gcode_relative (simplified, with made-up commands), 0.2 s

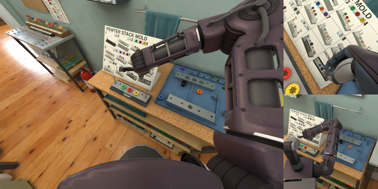R 504 -13 133, 3 0 -100, 99 -15 3, 2, tips 13 33 104, 20 47 106, 6 47 105, -8 35 48, -18 34 44. Base. Camera 123 -4 511, 57 -2 -82, -3 -100 0

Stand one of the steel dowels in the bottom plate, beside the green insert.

G91 G1 X11.1 Y45.4 Z-1.0 A-0.2 B-0.2 C2.3 S0.0
